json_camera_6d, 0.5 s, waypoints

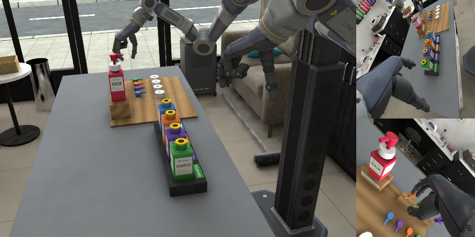R -214 -261 1431, 4 89 46, -93 20 -30, 32, tips 15 23 125, 24 70 125, 6 70 125, -10 40 66, -21 39 59. L 144 -64 706, 3 88 47, 70 31 -65, 96, tips 15 12 123, 23 -106 124, 6 -106 125, -10 -40 66, -21 -39 60. Base. Camera 627, -3 -88 -46
{"right": {"position": [-0.214, -0.261, 1.431], "rotation": [0.357, 0.418, -0.836, -0.933, 0.197, -0.300], "gripper": 0.032, "thumb": [0.015, 0.023, 0.125], "index": [0.024, 0.070, 0.125], "middle": [0.006, 0.070, 0.125], "ring": [-0.010, 0.040, 0.066], "little": [-0.021, 0.039, 0.059]}, "left": {"position": [0.144, -0.064, 0.706], "rotation": [0.717, -0.348, 0.604, 0.696, 0.314, -0.645], "gripper": 0.096, "thumb": [0.015, 0.012, 0.123], "index": [0.023, -0.106, 0.124], "middle": [0.006, -0.106, 0.125], "ring": [-0.010, -0.040, 0.066], "little": [-0.021, -0.039, 0.060]}, "base": [0.000, 0.000, 0.000]}

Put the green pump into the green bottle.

{"right": {"position": [-0.272, -0.276, 1.483], "rotation": [0.264, 0.442, -0.857, -0.964, 0.149, -0.220], "gripper": 0.032, "thumb": [0.015, 0.024, 0.125], "index": [0.023, 0.070, 0.126], "middle": [0.006, 0.071, 0.126], "ring": [-0.010, 0.040, 0.066], "little": [-0.021, 0.040, 0.059]}, "left": {"position": [0.144, -0.064, 0.706], "rotation": [0.717, -0.348, 0.604, 0.696, 0.314, -0.646], "gripper": 0.096, "thumb": [0.015, 0.012, 0.123], "index": [0.023, -0.106, 0.124], "middle": [0.005, -0.106, 0.125], "ring": [-0.010, -0.040, 0.066], "little": [-0.021, -0.039, 0.061]}, "base": [0.000, 0.000, 0.000]}
